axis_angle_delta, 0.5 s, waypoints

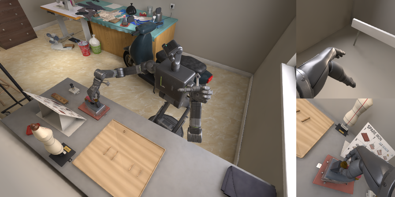R 549 -379 173, 1 -3 -100, 99 11 1, 14, tips 17 26 124, 16 67 126, 6 44 70, -10 42 62, -21 40 56. L 411 310 663, 84 -32 44, 0 -81 -59, 96, tips 15 12 123, 21 -106 124, 4 -106 125, -13 -107 122, -28 -104 102. Base. Camera 871 462 1088, -51 -44 -74, -67 74 3

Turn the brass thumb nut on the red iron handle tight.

right position: 0.0 0.0 0.0; gripper: 0.0; thumb: -1.0 1.5 -0.1; index: 1.1 -1.4 -0.2; middle: 0.0 0.0 0.0; ring: 0.0 0.0 -0.1; little: 0.0 0.0 0.0
left position: 0.0 0.0 0.0
base: 0.0 0.0 0.0
